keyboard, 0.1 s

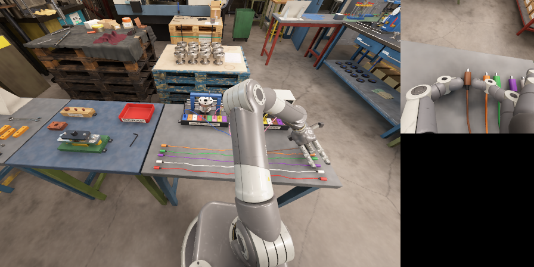R 621 667 442, 64 76 -14, -5 -15 -99, 15, tips 0 -20 157, 30 125 157, 0 19 160, -30 124 158. Base. Camera 676, 0 77 63, 100 0 0

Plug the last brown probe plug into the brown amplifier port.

> x8 thumb 0 2 0 middle 0 -2 0
